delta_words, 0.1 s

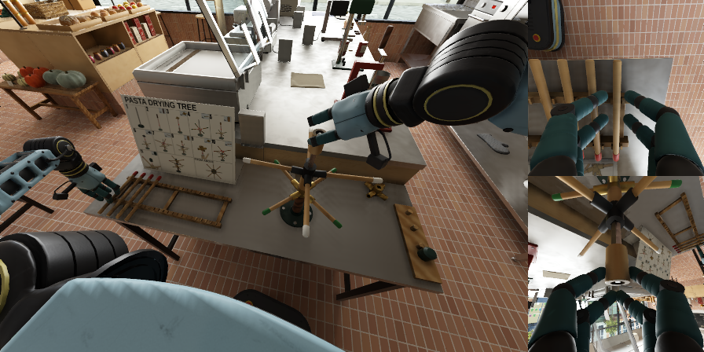R 117 230 315, -36 71 60, -87 -2 -49, 24, tips 19 -18 130, 19 22 131, -19 5 130, -19 -5 130. L -564 541 347, 0 100 0, -97 0 23, 21, tips 19 18 131, 19 -19 131, -19 -18 131, -19 19 131. Base. Camera 1368, 0 78 63, 100 0 0

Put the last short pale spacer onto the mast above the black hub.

R down 42 tipaway 0 close 15t500515494i500474489m500481489r500519489 L right 0 close 1i500500500m500500500r500500500 B500500500
